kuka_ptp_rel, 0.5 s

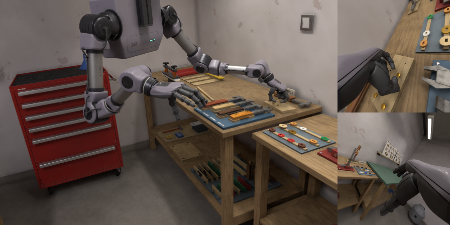R joints -5 12 136 18 -59 3, 494 -250 276, 53 18 -83, 82 13 56, 96, tips 15 -12 123, 26 105 124, 5 106 125, -16 106 122, -40 102 103. L joints 14 33 71 27 -51 8, 532 554 40, 0 0 -100, -96 -28 0, 10, tips 15 -29 108, 22 -64 109, 5 -43 74, -11 -40 66, -27 -37 59. Torso joints 600. Base. Camera 987 -949 606, -60 71 -36, 78 61 -8

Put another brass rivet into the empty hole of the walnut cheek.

R: PTP_REL {A1 0.00, A2 -0.10, A3 0.00, A4 -0.02, A5 -0.02, A6 -0.07}
L: PTP_REL {A1 1.15, A2 -1.62, A3 -4.33, A4 -0.48, A5 3.02, A6 -1.93}
L: GRIP(10.1)
